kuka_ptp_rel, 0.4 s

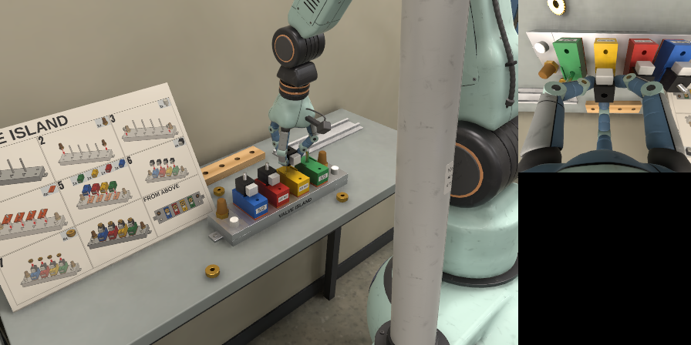R joints -1 7 132 -2 27 -58, 359 1 112, 12 -2 -99, 49 87 5, 28, tips 0 -22 146, 20 11 146, -18 10 146. Torso joints 280. Base. Camera -241 555 586, 66 -52 -54, -63 -77 -3

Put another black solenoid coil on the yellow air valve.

PTP_REL {A1 -0.04, A2 2.23, A3 0.66, A4 -0.44, A5 -2.87, A6 0.99}
GRIP(12.6)
